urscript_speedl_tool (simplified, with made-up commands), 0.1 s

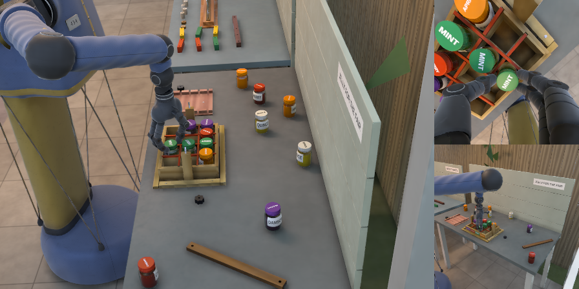R -232 1094 1583, 0 100 0, -79 0 -61, 38, tips 0 -31 176, 15 29 178, -15 30 178. Base. Camera 1185, -4 58 82, 100 6 0

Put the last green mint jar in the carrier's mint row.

speedl(in_tool([0.000, 0.000, 0.000, 0.00, 0.00, 0.00]), a=5)
rq_move(182)
set_thumb([0.000, 0.000, 0.000])
set_index([0.000, 0.000, 0.000])
set_middle([0.000, 0.000, 0.000])
set_base([0.000, 0.000, 0.00])
